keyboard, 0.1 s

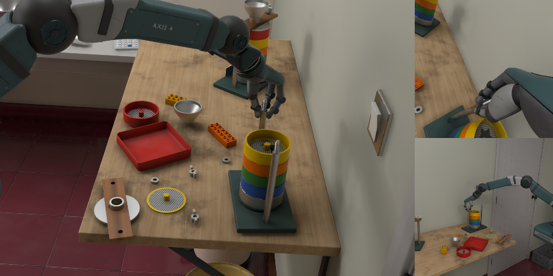R 155 620 1049, 0 100 0, 86 0 50, 4, tips 15 37 124, 22 53 125, 3 58 126. Base. Camera 815, 3 55 83, 100 -5 0

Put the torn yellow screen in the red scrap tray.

> x4 thumb -3 -8 3 index 1 5 2 middle 0 7 3
